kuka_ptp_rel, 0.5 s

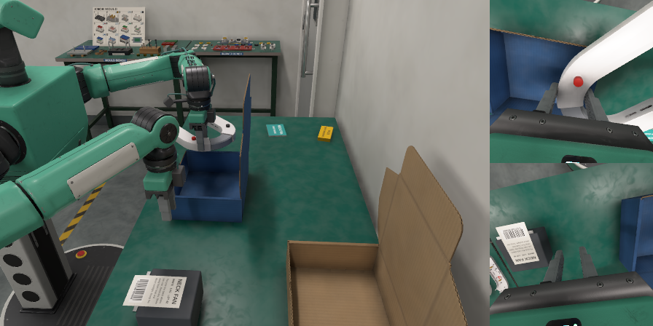R joints 107 58 -93 111 -78 97 -126, 530 -301 172, 0 0 -100, 3 100 0, 28. L joints 94 27 -82 102 96 -99 73, 550 64 147, 0 0 -100, 4 100 0, 47. Torso joints 506. Base. Camera 738 -918 687, -5 85 -53, 100 5 -1

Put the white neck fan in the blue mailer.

R: PTP_REL {A1 -0.29, A2 0.09, A3 -0.18, A4 0.20, A5 -0.30, A6 -0.36, A7 0.04}
L: PTP_REL {A1 -0.12, A2 -9.91, A3 0.05, A4 -4.77, A5 -0.37, A6 0.19, A7 -14.79}
L: GRIP(37.3)
SET_torso({t1 3.8})
